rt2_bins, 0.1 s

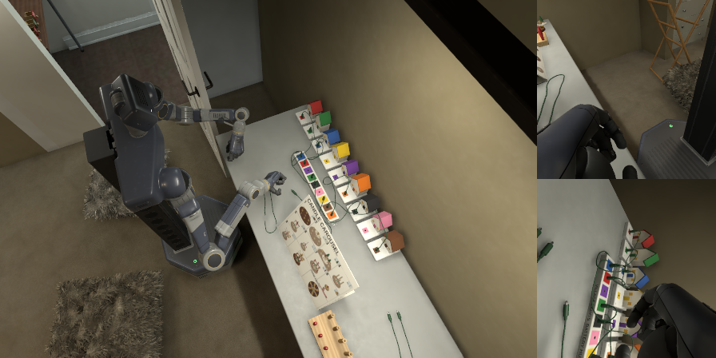R 496 -216 192, 55 -32 -77, 49 87 -1, 12, tips 18 28 106, 17 66 108, 6 44 74, -10 40 66, -21 39 59. L 322 107 82, -46 9 -88, 20 98 0, 11, tips 17 -28 106, 18 -65 108, 6 -43 75, -10 -40 66, -22 -39 60. Base. Camera 236 -826 1607, 14 43 -89, 93 -37 -3

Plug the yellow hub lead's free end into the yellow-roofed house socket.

0 128 128 128 128 128 128 223 128 128 128 128 128 128 128 128 128 128 128 128 128 128 128 128 128 128 128 128 128 225 128 128 128 128 128 128 128 128 128 128 128 128 128 128 128 130 130 125
